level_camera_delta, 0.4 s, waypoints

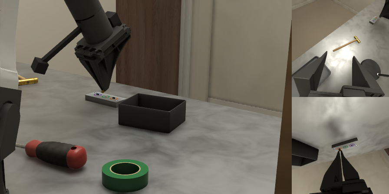R -81 247 936, 37 86 35, -68 0 73, 4. L -417 173 1183, 76 65 6, -2 12 -99, 75. Camera 291, 0 28 96, 100 -2 0

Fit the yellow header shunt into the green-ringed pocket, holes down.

R499503501515487484499 L500500500
